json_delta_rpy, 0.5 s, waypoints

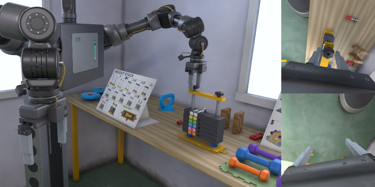R 353 -550 1014, 0 0 -100, 0 100 0, 110. L 595 234 1036, 0 0 -100, 48 88 0, 47. Base. Camera 755 -1021 1308, -32 91 -25, 94 34 3

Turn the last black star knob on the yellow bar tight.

{"right": {"position": {"x": 0.3, "y": -0.2, "z": -0.2}}, "left": {"position": {"x": -0.1, "y": -0.4, "z": 0.3}, "rotation": {"roll": 0.0, "pitch": -0.1, "yaw": 18.4}, "grip": 0.27}}
